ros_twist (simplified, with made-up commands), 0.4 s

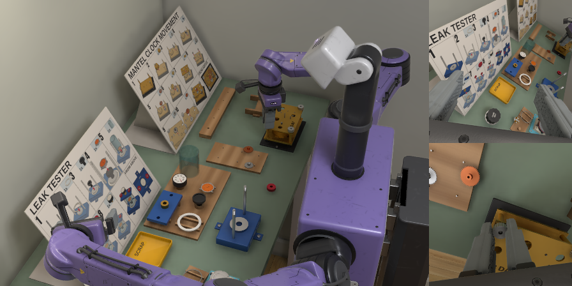R 306 -533 82, -1 1 -100, 42 -91 -1, 18. L 563 193 343, 19 -85 -50, -94 -31 16, 94. Base. Camera 51 1129 1461, 19 -73 -66, -97 -24 0

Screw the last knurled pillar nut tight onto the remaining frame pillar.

right_twist: {linear: {x: -0.001, y: -0.001, z: -0.001}, angular: {x: -0.02, y: 0.02, z: -1.95}}
right_gripper: {position: 0.000}
left_twist: {linear: {x: 0.000, y: 0.000, z: 0.000}, angular: {x: 0.00, y: 0.00, z: 0.00}}
left_gripper: {position: 0.094}
cmd_vel: {linear: {x: 0.000, y: 0.000}, angular: {z: 0.000}}
